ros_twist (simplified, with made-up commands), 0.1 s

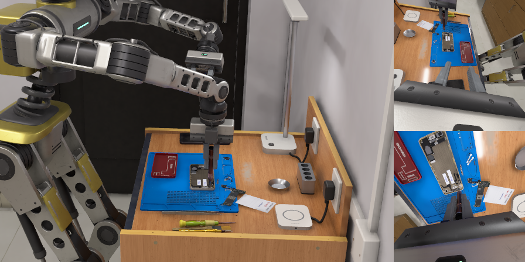R 489 -69 81, 0 0 -100, 99 16 0, 11. L 380 235 184, 0 -80 -60, -100 0 0, 40. Base. Camera 797 -1607 825, -20 90 -38, 97 23 3

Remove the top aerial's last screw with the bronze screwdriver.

right_twist: {linear: {x: 0.000, y: 0.000, z: 0.000}, angular: {x: 0.01, y: -0.02, z: 2.04}}
right_gripper: {position: 0.000}
left_twist: {linear: {x: 0.000, y: 0.000, z: 0.000}, angular: {x: 0.00, y: 0.00, z: 0.00}}
left_gripper: {position: 0.040}
cmd_vel: {linear: {x: 0.000, y: 0.000}, angular: {z: 0.00}}
